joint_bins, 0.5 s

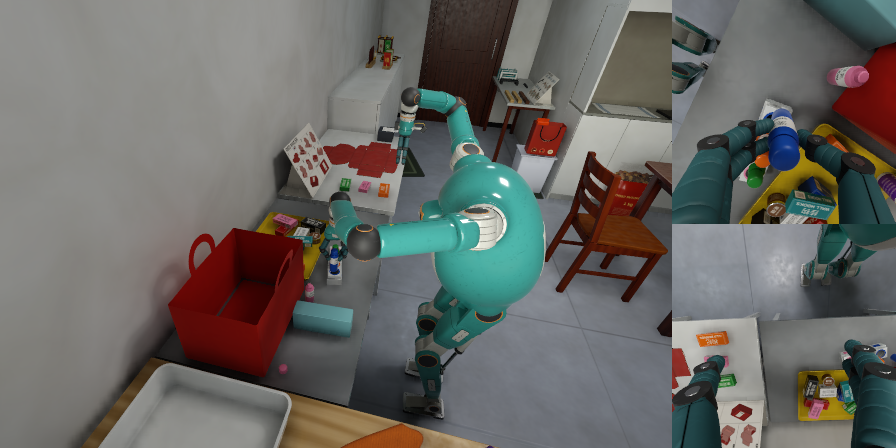R joints 110 106 -62 129 124 -103 -37, 298 -321 390, 0 0 -100, 0 100 0, 126, tips 0 -75 146, 12 74 147, -12 74 147. L joints 94 52 -80 102 -95 81 102, 479 122 140, 6 3 -100, 85 52 6, 22, tips 0 20 145, 12 -18 146, -12 -19 146. Torso joints 458. Base. Camera 254 1112 986, 18 -80 -57, -97 -24 3

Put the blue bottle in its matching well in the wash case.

128 128 128 128 128 128 128 255 128 128 128 128 128 128 128 128 128 125 115 125 122 122 125 133 15 128 128 128 128 128 128 128 128 128 128 128 128 128
